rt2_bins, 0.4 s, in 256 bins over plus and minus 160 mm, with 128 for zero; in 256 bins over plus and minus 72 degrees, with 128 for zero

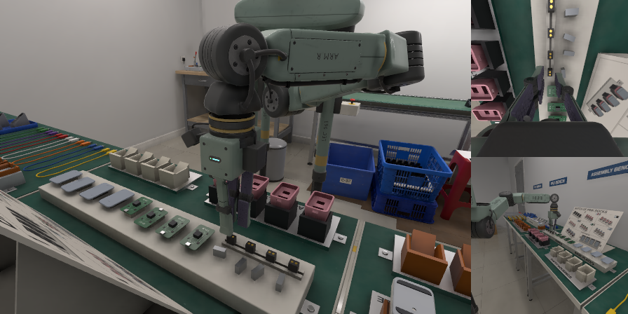R 745 3 54, 0 0 -100, 98 -21 0, 20. Base. Camera 1068 118 309, -87 -29 -39, -32 95 1

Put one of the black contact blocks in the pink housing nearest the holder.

0 128 128 113 128 128 128 213 128 128 128
